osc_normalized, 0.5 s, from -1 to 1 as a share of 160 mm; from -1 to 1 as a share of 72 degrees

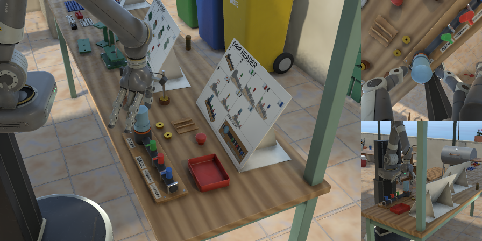R 492 -83 138, -2 -3 -100, -49 -87 4, 68, tips 0 -47 176, 30 124 157, 0 44 178, -30 124 157. Base. Camera 584 -1206 942, 3 80 -60, 100 -5 -1

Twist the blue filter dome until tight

[0.010, -0.003, 0.002, 0.002, 0.006, 0.758, 0.11, 0.000, 0.000, 0.000, 0.000, 0.000, 0.000, 0.000, 0.000, 0.000, 0.000, 0.000, 0.000, 0.000, 0.000, 0.000]
